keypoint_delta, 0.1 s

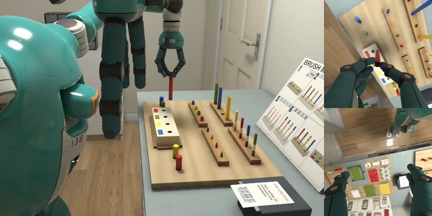R -44 120 336, 0 100 0, 4 0 100, 126, tips 0 -75 146, 12 74 147, -12 74 147. L 35 283 1040, 1 100 0, 91 -1 -42, 10, tips 0 12 146, 12 -13 147, -12 -18 146. Base. Camera 493, 1 37 93, 100 -1 0

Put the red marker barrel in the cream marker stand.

R500500500 L476510496495500501503500498t500498499i500504499m500500500 B500500500
